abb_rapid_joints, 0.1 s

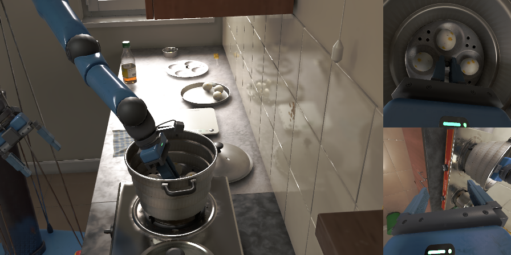R joints 6 7 132 21 -105 42, 515 -182 279, 54 29 -79, 42 72 55, 94. L joints -20 63 20 -20 -68 -126, 775 35 194, 37 20 -91, 48 -88 0, 15. Torso joints 802. Base. Camera 1431 -714 928, -53 68 -50, 80 60 -3
T_ROB_R: MoveAbsJ [5.7,6.7,132.3,20.7,-105.1,41.8], vmax, fine, tool0;
T_ROB_R: g_MoveTo 94.0;
T_ROB_L: MoveAbsJ [-20.3,63.5,20.4,-20.2,-68.3,-126.0], vmax, fine, tool0;
T_ROB_L: g_MoveTo 15.5;
Set_torso [802.3];
Set_base [0.0,0.0,0.0];

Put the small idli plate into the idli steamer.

T_ROB_R: MoveAbsJ [5.7,6.7,132.2,20.7,-105.1,41.8], vmax, fine, tool0;
T_ROB_L: MoveAbsJ [-20.3,64.2,19.0,-20.3,-67.6,-125.7], vmax, fine, tool0;
T_ROB_L: g_MoveTo 26.5;
